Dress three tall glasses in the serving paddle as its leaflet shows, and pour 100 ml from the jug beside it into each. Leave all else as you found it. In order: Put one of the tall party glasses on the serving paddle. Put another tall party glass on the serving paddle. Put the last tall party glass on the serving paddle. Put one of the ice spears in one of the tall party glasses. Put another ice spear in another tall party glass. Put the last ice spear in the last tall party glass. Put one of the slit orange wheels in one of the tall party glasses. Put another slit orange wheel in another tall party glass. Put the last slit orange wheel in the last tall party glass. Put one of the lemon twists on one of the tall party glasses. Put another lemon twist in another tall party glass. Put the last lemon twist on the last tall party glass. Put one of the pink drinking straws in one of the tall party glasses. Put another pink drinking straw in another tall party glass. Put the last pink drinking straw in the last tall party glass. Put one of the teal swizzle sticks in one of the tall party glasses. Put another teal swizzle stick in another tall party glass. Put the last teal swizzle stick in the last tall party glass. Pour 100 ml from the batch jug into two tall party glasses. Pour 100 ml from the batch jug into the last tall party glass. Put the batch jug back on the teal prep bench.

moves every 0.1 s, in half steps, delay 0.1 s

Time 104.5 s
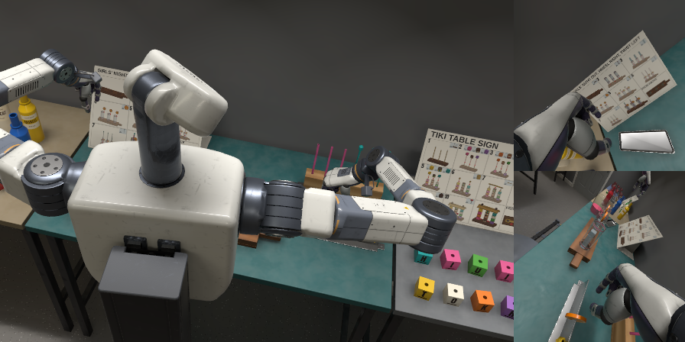C545 R577778500500600500405500530010t515529624i515565625m506544574r490541566l478539560e606702420 L388741555500600500477500403027t515482624i515424626m507456574r490460566l479461559e340682461

R532538499500484500500
R511528500
R501516498
hold
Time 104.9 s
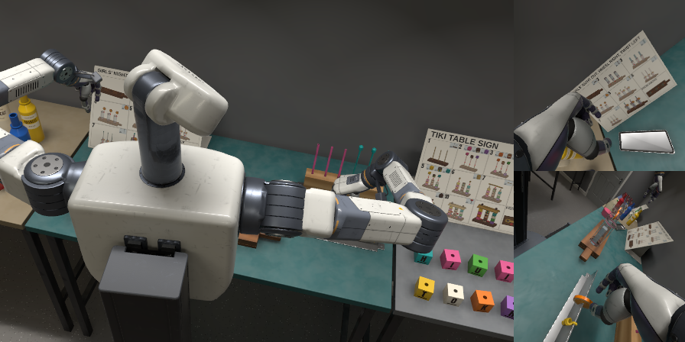C545 R583784500499600501402499520010t515529624i515565625m506544574r490541566l478539560e604707423 L388741555500600500477500403027t515482624i515424626m507456574r490460566l479461559e340682461

hold
hold
R502500501
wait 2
R500502500
R500512500
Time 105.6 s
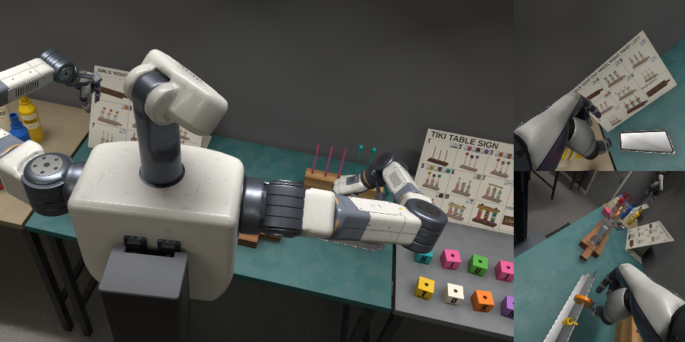C545 R583784500500600500402500520010t515529624i515565625m506544574r490541566l478539560e604707423 L388741555500600500477500403027t515482624i515424626m507456574r490460566l479461559e340682461

R500526500e496506509
R500538500
R499540502
R498536499
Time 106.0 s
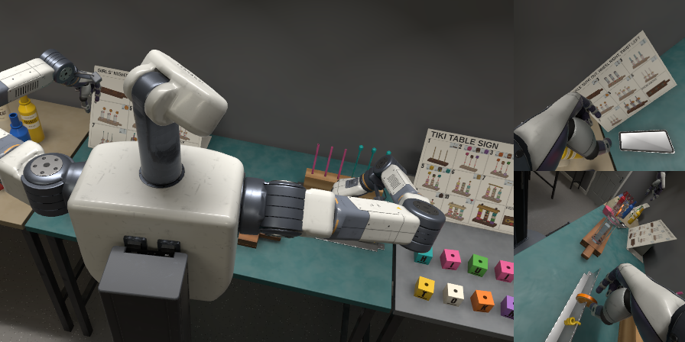C545 R583789500500600500402500520010t515529624i515565625m506544574r490541566l478539560e603709425 L388741555500600500477500403027t515482624i515424626m507456574r490460566l479461559e340682461

R500526500
R500514500
hold
hold
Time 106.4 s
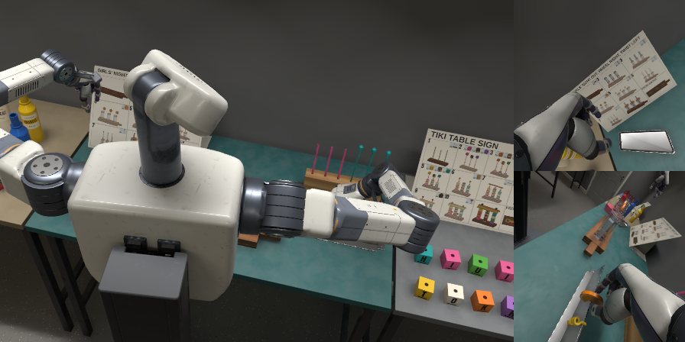C545 R583794500500600500402500520010t515529624i515565625m506544574r490541566l478539560e601712426 L388741555500600500477500403027t515482624i515424626m507456574r490460566l479461559e340682461

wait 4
Rt500505500i500496500
hold
Rt500505500
Rt500504500i500496500
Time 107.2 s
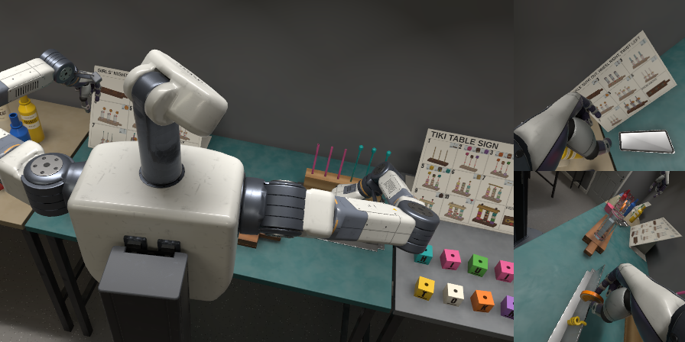C545 R583794500500600500402500520004t515533624i515562625m506544574r490541566l478539560e601712426 L388741555500600500477500403027t515482624i515424626m507456574r490460566l479461559e340682461

Rt500504500i500496500
Rt500504500i500496500
Rt500505500i500496500
Rt500505500i500496500
